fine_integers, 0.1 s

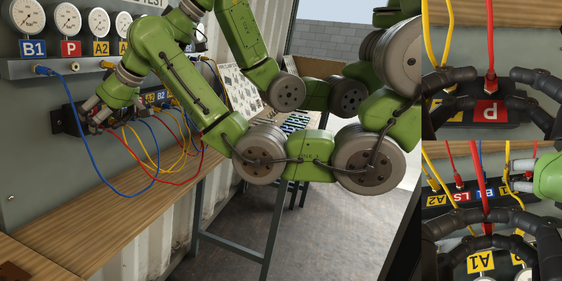R 613 117 361, 57 12 -81, 0 99 15, 0, tips 18 -11 130, 18 1 130, -18 6 133, -18 -5 133. L 667 235 217, 55 0 -84, 0 100 0, 33, tips 18 26 132, 18 -23 130, -18 -24 130, -18 22 131. Base. Camera 175 708 452, 37 -86 -36, -90 -43 10
61349,11691,36087,620,25289,1897,0,1819,-1057,13031,1842,58,12961,-1842,559,13334,-1842,-490,13289,66673,23548,21743,54,25620,11,3266,1826,2562,13156,1842,-2303,12989,-1842,-2424,13011,-1842,2209,13056,0,0,0

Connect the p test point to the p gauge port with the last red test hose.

61334,11576,36083,626,25291,1904,0,1819,-558,12733,1842,-592,12562,-1842,-841,12484,-1842,860,12488,65186,23530,22737,58,25556,35,3613,1825,2456,13086,1842,-2658,13057,-1842,-3124,12943,-1842,2398,13082,-19,-12,1
